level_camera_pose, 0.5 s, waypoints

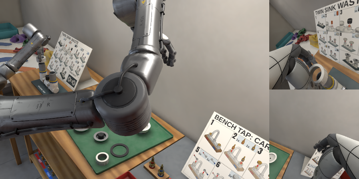R 79 353 770, 0 100 0, 89 0 47, 104, tips 9 -10 133, 25 112 135, 7 113 135, -11 113 131. L -566 648 1433, 0 100 0, 28 1 -96, 49, tips 13 -17 134, 26 -83 135, 7 -83 135, -12 -47 60. Base. Camera 843, 3 51 86, 100 -5 0
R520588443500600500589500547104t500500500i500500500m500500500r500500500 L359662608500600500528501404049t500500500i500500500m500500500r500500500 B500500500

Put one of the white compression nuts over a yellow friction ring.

L358665608500600500528501404035t500485498i499508499m500506499r500501500
